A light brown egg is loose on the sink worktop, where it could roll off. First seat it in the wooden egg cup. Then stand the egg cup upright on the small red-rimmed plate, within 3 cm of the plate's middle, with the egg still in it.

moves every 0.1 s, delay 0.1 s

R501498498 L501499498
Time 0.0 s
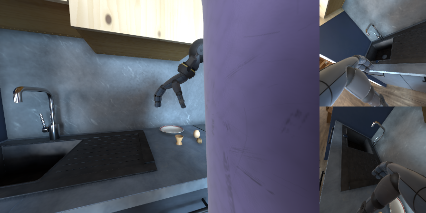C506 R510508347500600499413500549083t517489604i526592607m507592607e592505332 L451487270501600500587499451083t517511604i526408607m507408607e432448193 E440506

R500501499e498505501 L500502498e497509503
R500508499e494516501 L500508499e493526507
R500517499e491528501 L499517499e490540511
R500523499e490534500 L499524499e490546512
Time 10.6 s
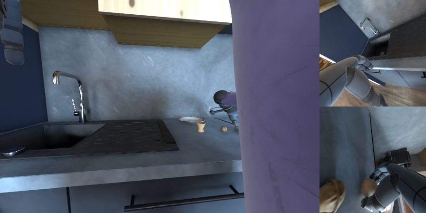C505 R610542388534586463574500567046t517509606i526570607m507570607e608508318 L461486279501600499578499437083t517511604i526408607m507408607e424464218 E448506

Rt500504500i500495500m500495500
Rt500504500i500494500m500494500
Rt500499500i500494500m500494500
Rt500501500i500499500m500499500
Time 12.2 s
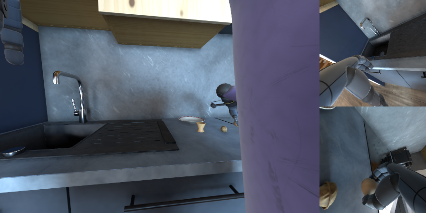C505 R609535388526592471574500567036t517513606i526564607m507564607e609509316 L461486279501600499578499437083t517511604i526408607m507408607e424464218 E448506

R490477497512500511500e501506496
R488478498512500511500
R485481499513501511500
R483485499513501512500
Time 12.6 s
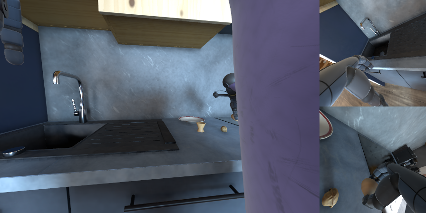C505 R603525388508599491574500567035t517513606i526564607m507564607e609514313 L461486279501600499578499437083t517511604i526408607m507408607e424464218 E448506

R481488499514500512500
R479491499514500513500
R478494500514500513500
R479497500514500513500
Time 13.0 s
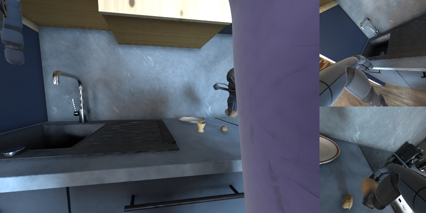C505 R594521389489599512575500566035t517513606i526564607m507564607e606522311 L461486279501600499578499437083t517511604i526408607m507408607e424464218 E448506

R479498499515500513500e492520490
R478498499515500513500
R478499500514500513500
R479499500514500513500
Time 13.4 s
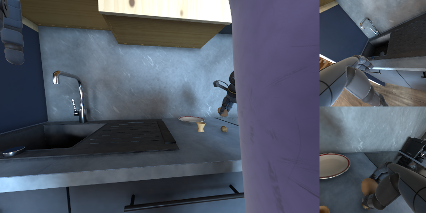C505 R584521390471590533575500566035t517513606i526564607m507564607e601531306 L461486279501600499578499437083t517511604i526408607m507408607e424464218 E448506

R481499500514500512500
R483499499514500512500
R485499499513500512500
R486499499513500512500
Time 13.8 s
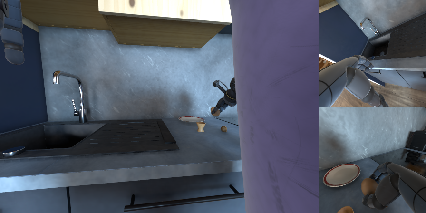C505 R575521392457575550575500566035t517513606i526564607m507564607e595540301 L461486279501600499578499437083t517511604i526408607m507408607e424464218 E448506

R487500499513500511500
R489500499512500510500e486516484
R492500499511500510500e487514484
R494500499511500510500e487513485
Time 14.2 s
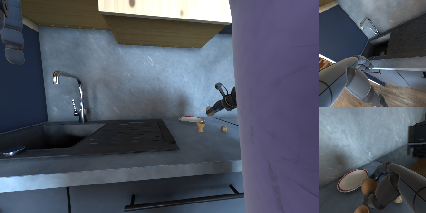C505 R570521392447559561575500566035t517513606i526564607m507564607e590546296 L461486279501600499578499437083t517511604i526408607m507408607e424464218 E448506

R495499499509500508500
R497499498506500505500
R498498498
R499499499501500501500
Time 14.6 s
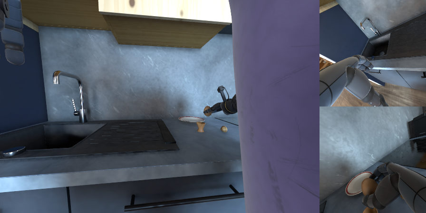C505 R567521392441544568575500566035t517513606i526564607m507564607e585550290 L461486279501600499578499437083t517511604i526408607m507408607e424464218 E448506

hold
hold
hold
R493501498500496499500
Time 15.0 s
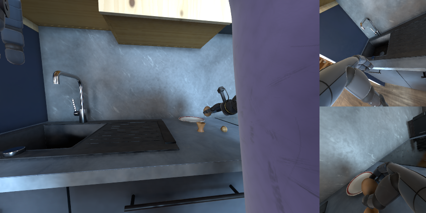C505 R567521393441544568575500566035t517513606i526564607m507564607e585551290 L461486279501600499578499437083t517511604i526408607m507408607e424464218 E448506

R485506498499491498500
R482510498498488498500
R484512499498487498500
R489513499499488498500
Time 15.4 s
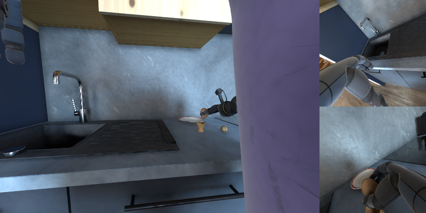C505 R561525392433546559566500575035t517513606i526564607m507564607e588549289 L461486279501600499578499437083t517511604i526408607m507408607e424464218 E448506

R494514499499490499500
R498512499499494499500
R500510499
R500508499500499500500
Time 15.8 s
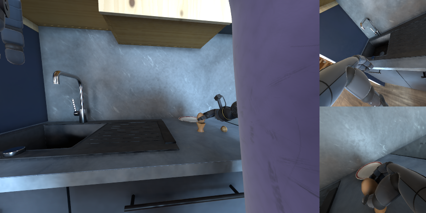C505 R558531392428549549556500583035t517513606i526564607m507564607e591549288 L461486279501600499578499437083t517511604i526408607m507408607e424464218 E448506

R500506499
hold
hold
hold
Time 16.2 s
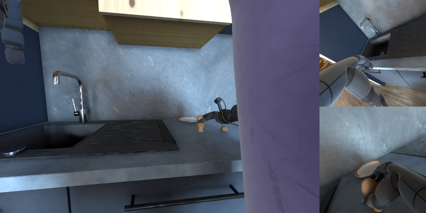C505 R558533392427548549556500583035t517513606i526564607m507564607e591549287 L461486279501600499578499437083t517511604i526408607m507408607e424464218 E448506

Rt500508499i500495499m500497500
Rt500503500i500498500m500499500
Rt500499500i500501500m500501500
Rt500497500i500503500m500503500
Rt500495500i500505500m500505500
Rt499488500i500514500m500515500
